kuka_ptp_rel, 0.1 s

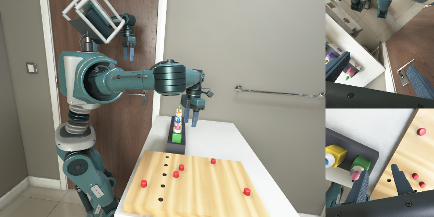R joints 116 67 -115 112 -81 85 38, 412 -322 179, 0 0 -100, 8 -100 0, 44. L joints -17 140 65 115 149 -95 65, 265 147 427, 0 0 -100, 0 100 0, 110. Torso joints 441. Base. Camera -86 -946 479, 47 83 -29, 88 -47 7

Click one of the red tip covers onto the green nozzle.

R: PTP_REL {A1 -1.26, A2 1.10, A3 0.11, A4 -3.44, A5 -0.59, A6 -0.38, A7 -8.11}
R: GRIP(34.8)
L: PTP_REL {A1 -0.01, A2 0.07, A3 0.01, A4 -0.02, A5 0.02, A6 0.02, A7 0.02}
